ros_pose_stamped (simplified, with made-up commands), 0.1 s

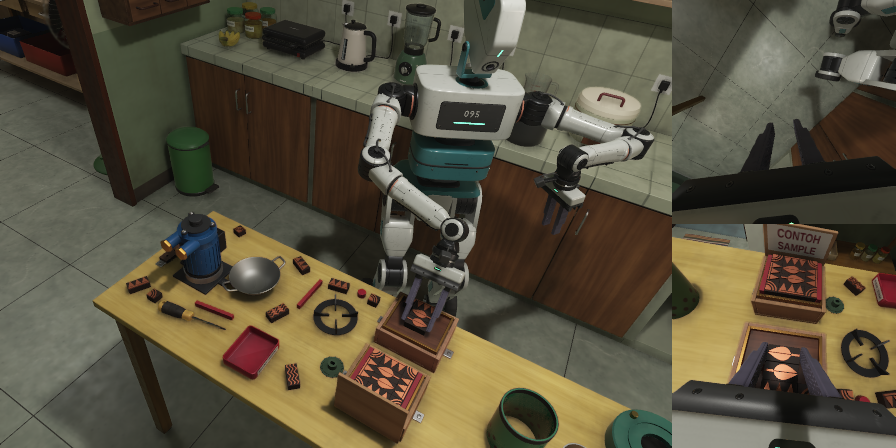R 696 -191 88, 49 -30 -82, -52 -86 0, 59. L 355 276 153, -4 15 -99, -95 -31 0, 36. Base. Camera 1459 -483 1056, -76 5 -65, 1 100 7
right_pose: {position: {x: 0.6964, y: -0.1913, z: 0.0880}, orientation: {x: 0.919, y: -0.255, z: 0.290, w: 0.081}}
right_gripper: {position: 0.0592}
left_pose: {position: {x: 0.3548, y: 0.2756, z: 0.1527}, orientation: {x: -0.806, y: 0.586, z: 0.062, w: 0.048}}
left_gripper: {position: 0.0356}
base: {forward: 0.0000, left: 0.0000, turn_left: 0.000}

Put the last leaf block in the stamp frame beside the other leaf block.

right_pose: {position: {x: 0.6960, y: -0.1913, z: 0.0874}, orientation: {x: 0.919, y: -0.255, z: 0.289, w: 0.081}}
right_gripper: {position: 0.0735}
left_pose: {position: {x: 0.3549, y: 0.2755, z: 0.1527}, orientation: {x: -0.806, y: 0.586, z: 0.063, w: 0.048}}
base: {forward: 0.0001, left: -0.0001, turn_left: 0.000}
